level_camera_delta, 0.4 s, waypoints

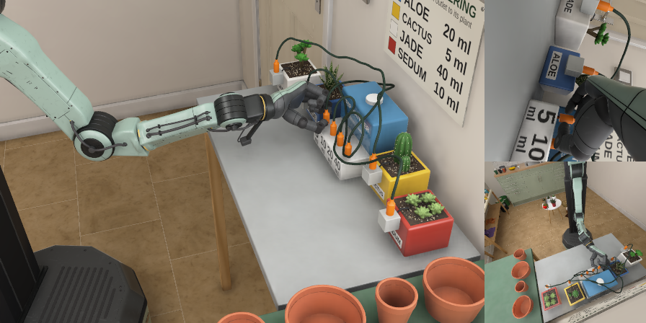R 178 832 1241, 90 35 -26, 34 -20 92, 10, tips 22 36 129, 23 77 131, 8 53 89, -13 48 79. Camera 907, -3 61 79, 100 5 0

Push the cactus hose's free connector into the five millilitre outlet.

R500500500490485513501t500500500i500501499m500500500r500500500
